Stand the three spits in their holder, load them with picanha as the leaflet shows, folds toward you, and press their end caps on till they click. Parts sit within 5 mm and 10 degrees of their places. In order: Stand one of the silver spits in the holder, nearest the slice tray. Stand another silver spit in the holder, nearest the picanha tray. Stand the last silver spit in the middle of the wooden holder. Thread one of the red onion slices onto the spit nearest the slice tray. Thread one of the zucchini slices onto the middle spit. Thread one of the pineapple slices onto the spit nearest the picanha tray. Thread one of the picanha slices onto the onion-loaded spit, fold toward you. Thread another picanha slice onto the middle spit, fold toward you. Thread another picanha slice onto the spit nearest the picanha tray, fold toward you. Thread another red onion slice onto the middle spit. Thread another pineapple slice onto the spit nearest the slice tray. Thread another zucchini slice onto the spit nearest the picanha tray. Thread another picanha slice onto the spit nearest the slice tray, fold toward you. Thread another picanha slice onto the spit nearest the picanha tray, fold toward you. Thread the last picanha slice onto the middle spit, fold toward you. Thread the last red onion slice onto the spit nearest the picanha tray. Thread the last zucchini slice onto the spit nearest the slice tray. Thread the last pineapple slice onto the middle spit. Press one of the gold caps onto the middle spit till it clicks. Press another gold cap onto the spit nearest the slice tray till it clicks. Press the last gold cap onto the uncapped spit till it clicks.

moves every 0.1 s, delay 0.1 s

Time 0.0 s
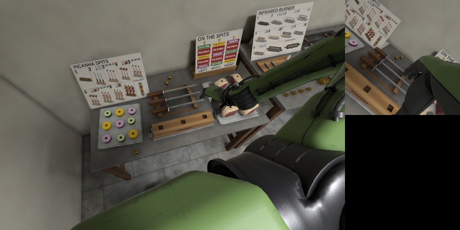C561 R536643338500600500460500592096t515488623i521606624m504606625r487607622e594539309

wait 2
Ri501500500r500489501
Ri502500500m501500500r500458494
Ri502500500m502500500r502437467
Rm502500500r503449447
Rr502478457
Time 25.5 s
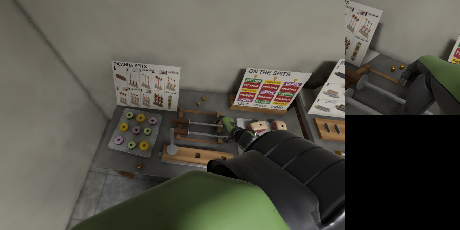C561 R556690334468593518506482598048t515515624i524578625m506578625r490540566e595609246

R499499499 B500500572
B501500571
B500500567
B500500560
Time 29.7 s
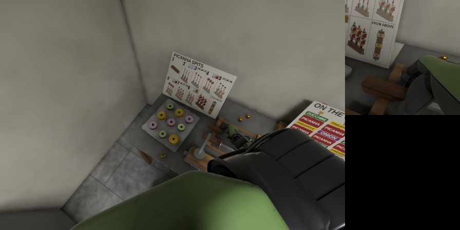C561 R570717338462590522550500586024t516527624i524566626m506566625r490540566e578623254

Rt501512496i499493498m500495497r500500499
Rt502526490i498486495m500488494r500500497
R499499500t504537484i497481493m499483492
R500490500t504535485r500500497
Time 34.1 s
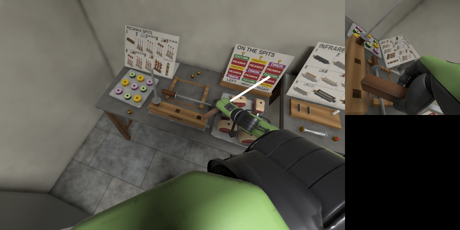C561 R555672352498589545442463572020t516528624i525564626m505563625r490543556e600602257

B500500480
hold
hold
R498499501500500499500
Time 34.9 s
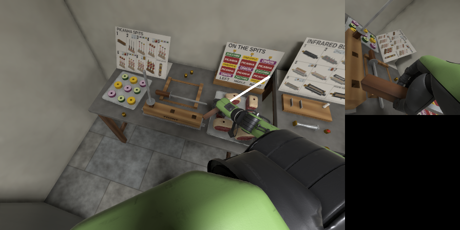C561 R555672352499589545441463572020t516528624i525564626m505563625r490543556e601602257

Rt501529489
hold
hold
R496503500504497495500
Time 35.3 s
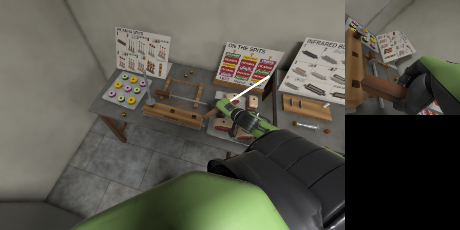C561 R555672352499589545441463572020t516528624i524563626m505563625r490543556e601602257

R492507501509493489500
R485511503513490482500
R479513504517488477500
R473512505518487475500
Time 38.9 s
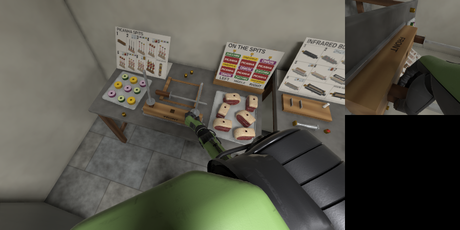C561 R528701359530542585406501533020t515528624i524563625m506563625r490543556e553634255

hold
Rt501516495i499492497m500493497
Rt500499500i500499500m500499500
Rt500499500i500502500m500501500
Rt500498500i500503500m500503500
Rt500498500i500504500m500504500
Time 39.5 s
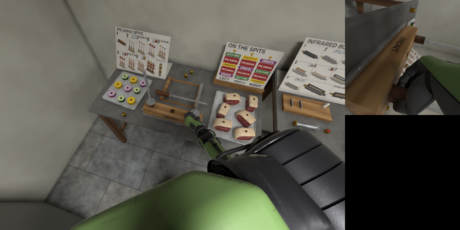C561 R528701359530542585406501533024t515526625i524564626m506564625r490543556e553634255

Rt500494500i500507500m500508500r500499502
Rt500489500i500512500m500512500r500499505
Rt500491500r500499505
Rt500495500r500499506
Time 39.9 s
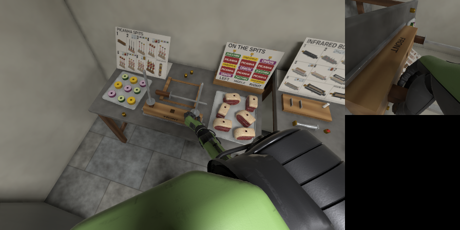C561 R528701359530543585406501533038t515520624i524572626m506573625r490542558e553634255

Rr500499505
Rr500499504
hold
Rr500500501
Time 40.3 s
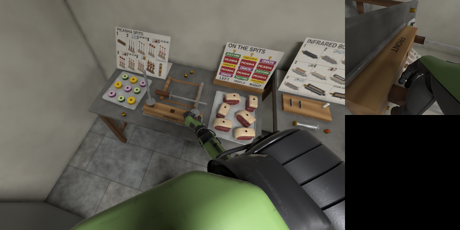C561 R528701359530543585406501533049t515515624i524578626m506578625r490541565e553634255

Rr500500501
R500500499
hold
R498497493501499500500
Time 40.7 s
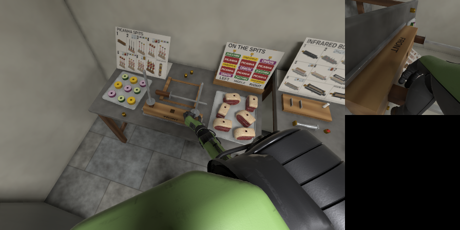C561 R528701359530543585406501533049t515515624i524578626m506578625r490540566e553634255

R495493482501498500500
R490491474499498503500
R484490472497500507500
R476492482493504514500
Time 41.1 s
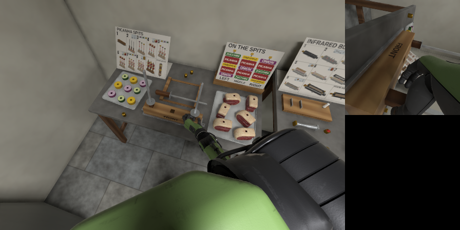C561 R526699352528543586405500531049t515515624i524578626m506578625r490540566e555633248

R467496501488510523500
R464496525484515530500
R468492546481518531500
R472486558481520529500
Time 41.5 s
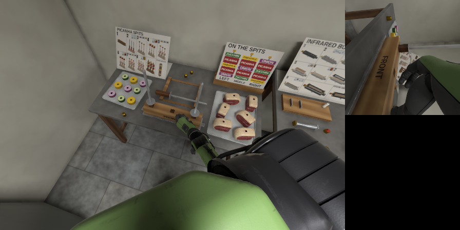C561 R513697352522564574414477545049t515515624i524578626m506578625r490540566e548635248

R476480561481520527500
R477475558482521526500
R477469556482523526500
R478464554481525527500
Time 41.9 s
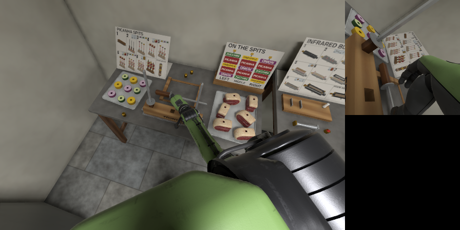C561 R501690376507588547446464576049t515515624i524579626m506578625r490540566e538634271

R482460552482527528500
R485457549483529529500
R486453545483531529500
R488456537484529525500
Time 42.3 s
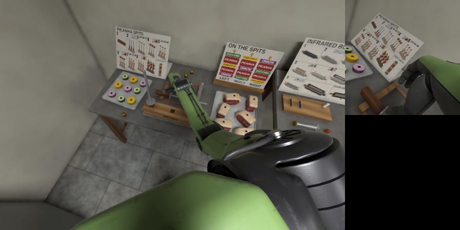C561 R491674398481596523495476597049t515515624i524579626m506578625r490540566e528624295

R490464527488523520500
R494476516492515513500
R498489506
R500497501500501501500
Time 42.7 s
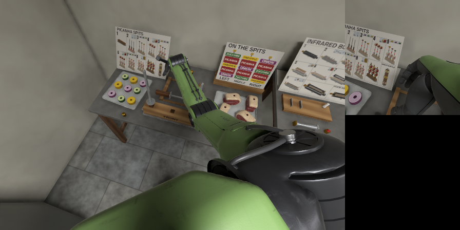C561 R486658410459590515533499595049t515515624i524579626m506578625r490540566e522612309

hold
R501500500500500500500
R500502500
R500506500e500506500
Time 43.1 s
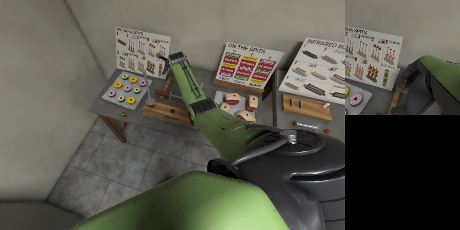C561 R486657410459590515534500594049t515515624i524579626m506578625r490540566e522612310

R500511500e500513499
R500516500e500518499
R500521500e500520500
R500526500e500521500
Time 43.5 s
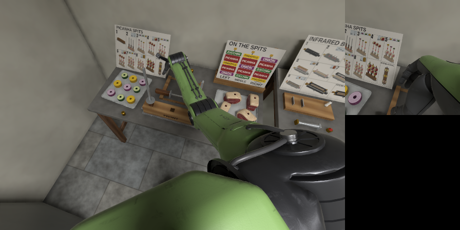C561 R486657410459590515534500594049t515515624i524579626m506578625r490540566e522612310

R499526500e500521500
R499522500e500521500
R500520500e500521500
R500520500e500521500
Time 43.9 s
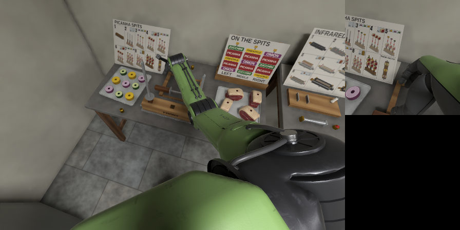C561 R486659410459590515534500594049t515515624i524579626m506578625r490540566e522612310

R500521500e500521500
R500521500e500521499
R500521500e500521499
R500520499e500521499
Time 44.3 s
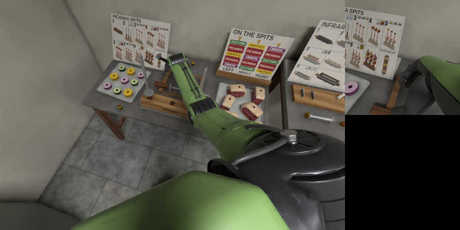C561 R486659410459590515534500594049t515515624i524579626m506578625r490540566e522612310

R500520499e500520500
R500519500e500520500
R500520500e500521500
R500520500e500521500
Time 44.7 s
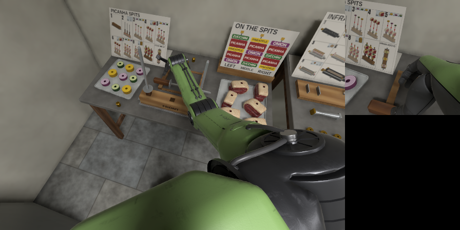C561 R486659410459590515534500594049t515515624i524579626m506578625r490540566e522612310

R500520500e500520500
R500519500e500520500
R500516500e500521500
R500510500e501517500
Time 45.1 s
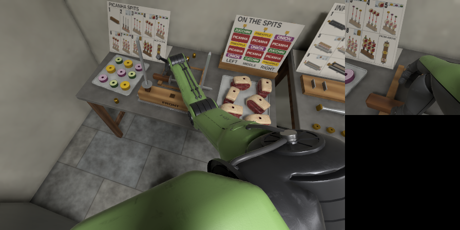C561 R486659410459590515534500594049t515515624i524579626m506578625r490540566e522612310

R500504500e500509500
hold
hold
hold
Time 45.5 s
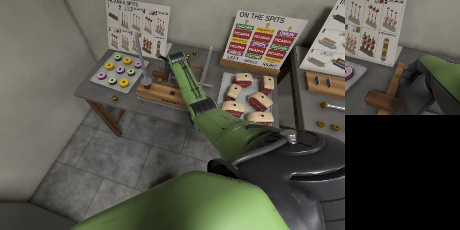C561 R486657410459590515534500594049t515515624i524579626m506578625r490540566e522612310

hold
R500513501
R500524502500499500500
R500526501
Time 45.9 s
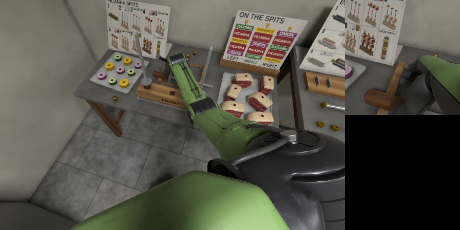C561 R486661411459590515533500594049t515515624i524579626m506578625r490540566e522611310

R500522500
R500519500
R500514500
R500508500
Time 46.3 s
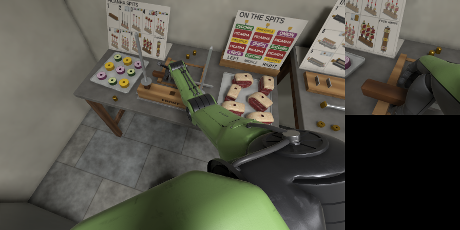C561 R486670411458590514533500595049t515515624i524579626m506578625r490540566e520609312

hold
hold
R501500500
Rt500504500i500495500m500496500
Rt500512500i500488500m500488500
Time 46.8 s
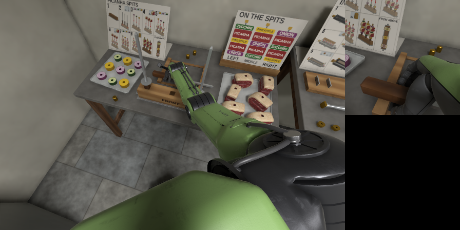C561 R486671411458590514533500595049t515515624i524579626m506578625r490540566e519608313

Rt500512500i500488500m500488500
Rt500511500i500487500m500488500
Rt500510500i500494500m500495500
Rt500499500m500499500
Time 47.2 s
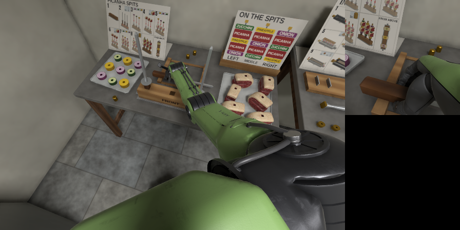C561 R486671411458590514533500595025t515526625i524566626m506566626r490540566e520608313

Rt501513496i499493498m500494497r500500499
Rt503526490i498486495m500487494r500500497
R499498500t504535485i497482493m499483492
R500490500t504535484i497482493m499483492r500500497
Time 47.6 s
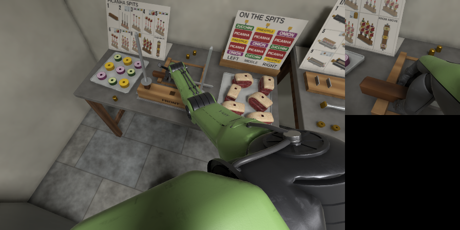C561 R486671411458590514533500595021t515528624i524563626m507564625r490540564e520608313

R500481500501500499500t504536484i496480493m499481492r500500497
R500474499502498498500i497480492
R499471497504494495500r500500497
R499473493508487489500t504533486i497482493m499482492
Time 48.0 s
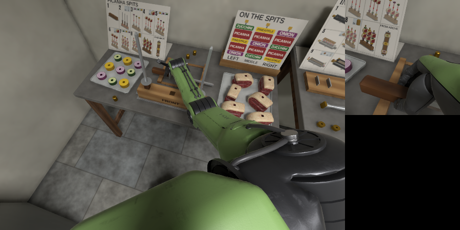C561 R486663411460590515531498595020t515529624i524563626m507564626r490540561e521611310

R498477488512480483500t504530487i496484494m498484492r500501497
R498478483516475478500t504528489i497485495m498485493
R498477480519473475500t504527490i498486495r500501498
R499476477520474473500t503527490m500487494r500501498
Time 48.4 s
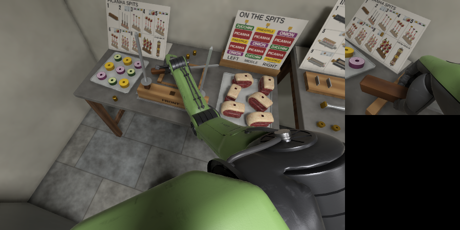C561 R487653405480595524496474597020t515528624i524563626m506564625r490541558e524618303

R500475476521475473500
R501474475521477472500
R503474472521479471500
R505476467521480469500
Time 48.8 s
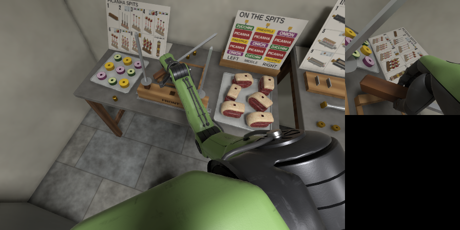C561 R488642396505586551449458575020t516528624i524563626m507564625r490542556e529626290

R506481462521480466500
R508487457520480464500
R509492454517482463500
R509496460513485467500t502528489i498485495m499486494r500501500
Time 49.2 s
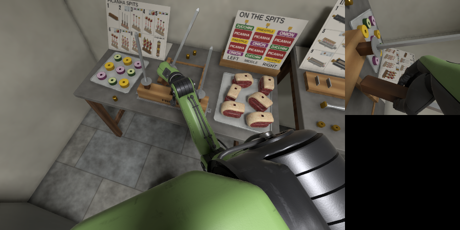C561 R492634379523558578413476544020t516528624i524563626m507563625r490542556e533633274

R507499469510489475500
R504500483505494486500
hold
hold
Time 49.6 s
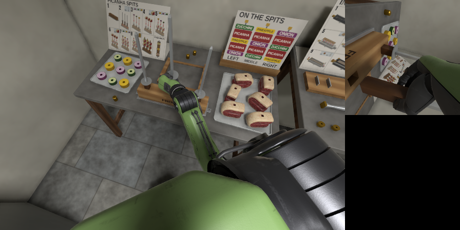C561 R495633369527540588404500529020t516528624i524563626m506563625r490543556e536636260

hold
R500505500498501501500
R500510501497501502500
R500510501
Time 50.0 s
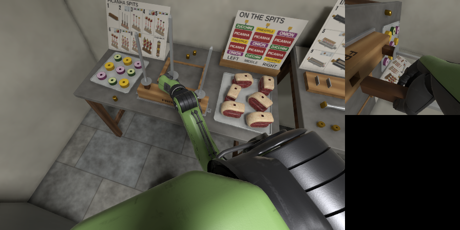C561 R495635369527542586405500530020t516528624i525563626m506563625r490543556e536636260

R500508500
R500508499
R499508499
R499508500
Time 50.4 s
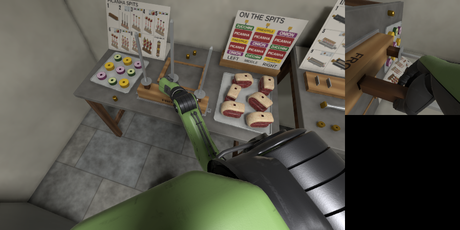C561 R495639369527543586405499531020t516528624i525563626m506563625r490543556e536636259

R500507500
hold
R500501499
hold
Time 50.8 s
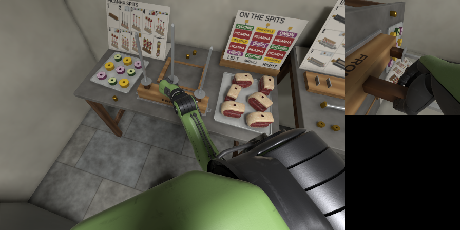C561 R495642369527543586405499530020t517528624i525563626m506563625r490543556e536636259

hold
R500507500t500528489
R500516500
R500522500
R500522499
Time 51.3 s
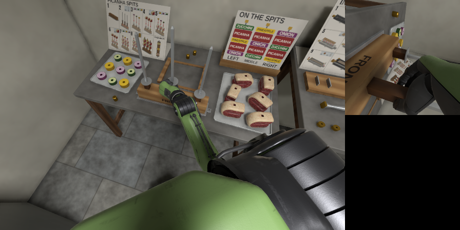C561 R495645370527543586405499530020t516528624i525563626m506563625r490543556e536636258

R500521499
R500518499500500500500
R500510499
hold
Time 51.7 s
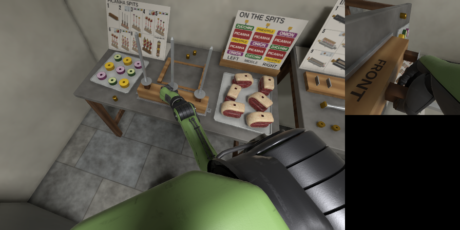C561 R495655369527543586405499530020t516528624i525563626m506564625r490543556e536636256

R500499500
hold
hold
hold
hold
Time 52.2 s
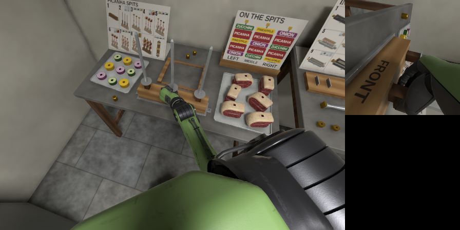C561 R495655369527544586405499530020t516528624i525563626m506563625r490543556e536636256

hold
R500498500
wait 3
Rt500515496i498492498m500493498
Rt499500500i500499500m500499500
R500499499t500498500i500501500m500501500
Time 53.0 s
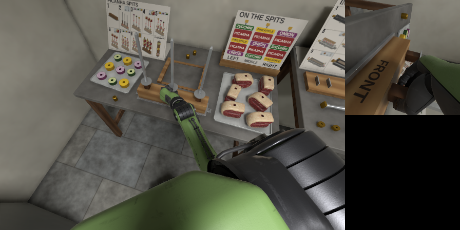C561 R495655370527543586405499530021t516528624i524564626m507564626r490543556e536636256

Rt500498500i500503500m500503500
R500500499t500497499i500504499m500504499
Rt499494499i500508499m500508499r500499502
Rt499486500i500515500m500514500r500498506
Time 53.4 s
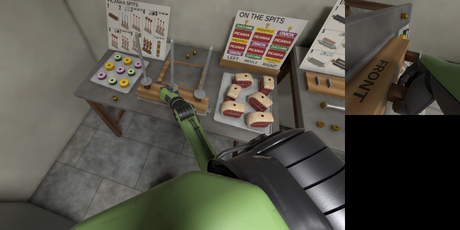C561 R495655369527543586405499530028t516524624i524567625m507568625r490543556e536636256

Rt499482500i499519500m500519500r500497507
Rr500498506
Rt500493500r500499504
Rr500500503
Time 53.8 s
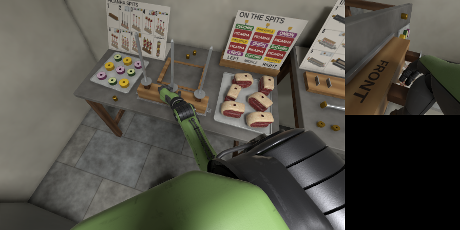C561 R495655369527543586405499530065t515507624i524587625m507587625r490540563e536636256

hold
hold
hold
hold
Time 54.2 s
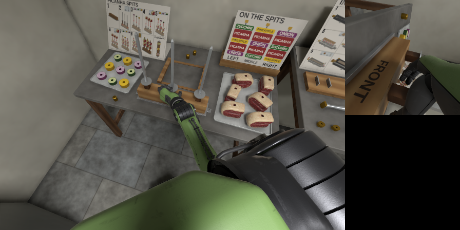C561 R495655369527543586405499530067t515506624i524587625m507588625r490540566e536636256

hold
hold
R500499499
R498496494
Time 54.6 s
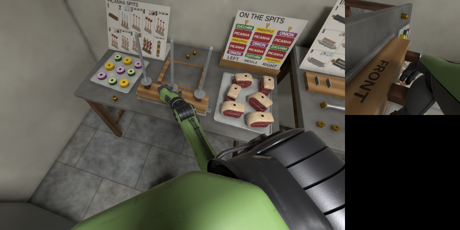C561 R495655369527543586405499530067t515506624i524587625m507588625r490540566e536636256

R496491485500499500500
R495484479498500504500
R497479477494503510500
R502477479487508517500
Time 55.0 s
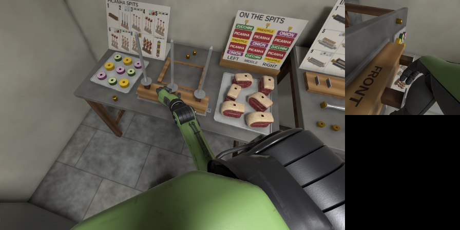C561 R493650363525547585405496531067t515506624i524587625m507588625r490540566e535636251

R508477482480513523500
R510480483478516523500
R510483485479516520500
R507488489485512513500
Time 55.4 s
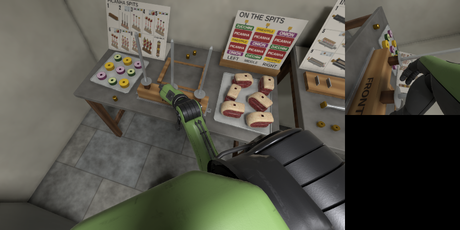C561 R496642353521575563417479552067t515506624i524587625m507588625r490540566e537636251

R503495495493506506500
R501499499
hold
hold
hold
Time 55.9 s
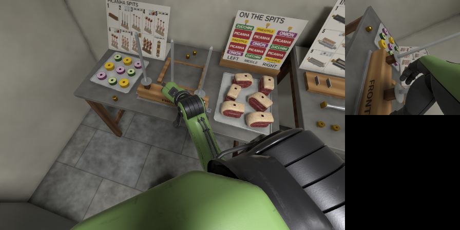C561 R497640351519583553424478561067t515506624i524587625m507588625r490540566e539636254

hold
R500501501
hold
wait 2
B502500504
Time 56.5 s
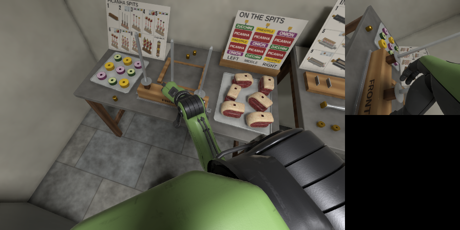C561 R497640351519582553424478561067t515506624i524587625m507588625r490540566e539636254

B509500515
B519501531
R498501502 B528501547
B535502557
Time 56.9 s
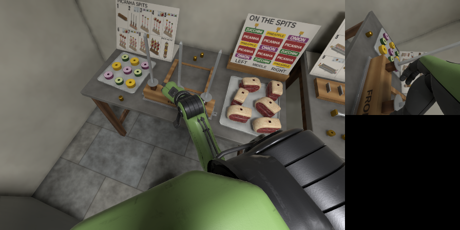C560 R497640351518582554424477561067t515506624i524587625m507588625r490540566e539636253

B540502565
R499500500 B543503570
B542503570
B540503565
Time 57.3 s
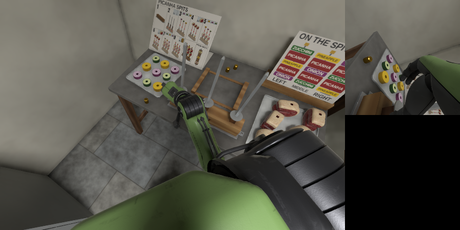C561 R497640351519583553424478561067t515506624i524587625m507588625r490540566e540636251

B535502555
B528501544
B518501530
R501499498 B509501515
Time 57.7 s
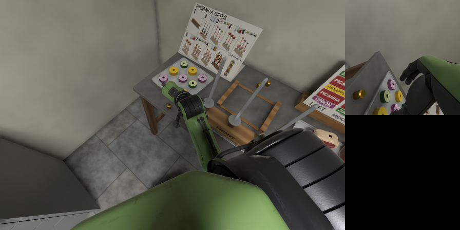C561 R497641351519583553424478561067t515506624i524587625m507588625r490540566e540636252

R502499498
R502499498
hold
hold
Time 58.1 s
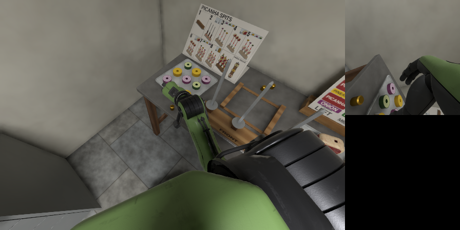C561 R497640351519582553424478561067t515506624i524587625m507588625r490540566e539636255

hold
hold
hold
R497507511497505505500 B500500500
